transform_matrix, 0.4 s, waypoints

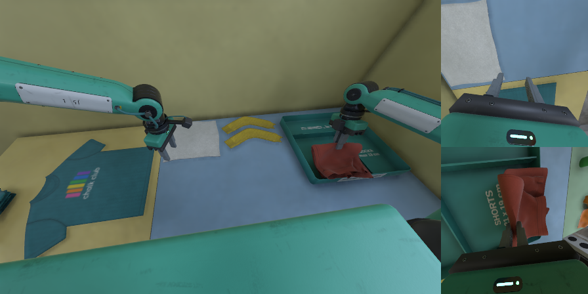R 438 -544 111, -35 0 -94, -94 1 35, 10. L 471 128 153, 0 0 -100, -94 34 0, 49. Base. Head -8 52. Camera 129 -12 588, 61 -8 -79, -14 -99 0
right matrix: -0.015 -0.937 -0.348 0.438 -1.000 0.015 0.004 -0.544 0.002 0.348 -0.938 0.111; gripper: 0.010
left matrix: -0.338 -0.941 0.003 0.471 -0.941 0.338 -0.003 0.128 0.002 -0.004 -1.000 0.153; gripper: 0.049
base: 0.000 0.000 0.000
head: -0.138 0.907

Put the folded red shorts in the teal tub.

right matrix: -0.006 -0.949 -0.316 0.482 -1.000 0.004 0.005 -0.546 -0.003 0.316 -0.949 0.072; gripper: 0.006
left matrix: -0.338 -0.941 0.003 0.471 -0.941 0.338 -0.004 0.128 0.003 -0.004 -1.000 0.153
